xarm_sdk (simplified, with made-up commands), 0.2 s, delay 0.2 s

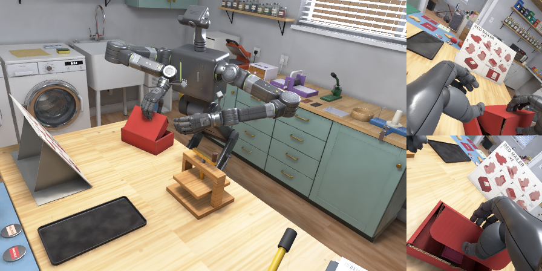R 411 18 927, 17 0 -99, 99 3 17, 42, tips 15 16 125, 21 72 125, 4 73 125, -13 71 121, -28 71 110. L 447 194 976, 5 -95 -31, -100 -3 -8, 31, tips 15 -24 124, 21 -69 125, 4 -70 125, -13 -70 122, -27 -73 110. Base. Camera 1421 884 1522, -77 -45 -46, -54 84 10
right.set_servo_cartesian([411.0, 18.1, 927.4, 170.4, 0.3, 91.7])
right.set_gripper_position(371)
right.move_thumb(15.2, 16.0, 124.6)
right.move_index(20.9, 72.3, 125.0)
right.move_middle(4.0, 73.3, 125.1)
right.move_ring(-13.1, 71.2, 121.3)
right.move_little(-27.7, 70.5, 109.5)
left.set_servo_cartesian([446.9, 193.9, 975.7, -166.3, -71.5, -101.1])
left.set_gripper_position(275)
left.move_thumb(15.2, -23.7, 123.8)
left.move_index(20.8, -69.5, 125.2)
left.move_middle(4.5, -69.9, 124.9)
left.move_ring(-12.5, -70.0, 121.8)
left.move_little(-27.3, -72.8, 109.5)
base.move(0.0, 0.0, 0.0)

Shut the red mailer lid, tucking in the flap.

right.set_servo_cartesian([398.1, 18.3, 905.2, 158.2, 0.2, 91.4])
right.set_gripper_position(235)
right.move_thumb(16.8, 22.6, 123.8)
right.move_index(20.7, 68.9, 124.7)
right.move_middle(4.0, 72.7, 124.9)
right.move_ring(-13.1, 70.7, 121.2)
right.move_little(-27.8, 70.3, 109.5)
left.set_servo_cartesian([447.1, 194.0, 975.4, -166.5, -71.6, -100.9])
left.move_thumb(15.0, -23.0, 123.7)
left.move_index(20.7, -69.1, 125.0)
left.move_middle(4.9, -69.1, 125.1)
left.move_ring(-12.5, -70.2, 121.8)
left.move_little(-27.4, -72.9, 109.5)
base.move(0.1, -0.2, 0.0)
